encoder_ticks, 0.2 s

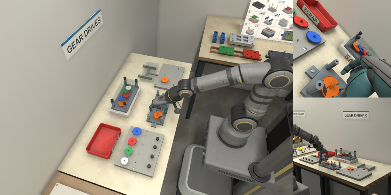R joints -3 -9 4 130 -9 22 14, 441 48 52, 0 0 -100, 100 1 0, 37, tips 13 5 104, 13 73 105, 5 37 62. Torso joints 386. Base. Camera 317 586 791, 21 -62 -75, -95 -31 -1
2011,1947,2089,3528,1945,2300,2203,37,13,5,104,13,73,105,5,37,62,386,0,0,2048

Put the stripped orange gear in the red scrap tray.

2019,1970,2097,3547,1924,2258,2225,37,13,4,104,13,73,105,5,37,62,386,0,0,2048
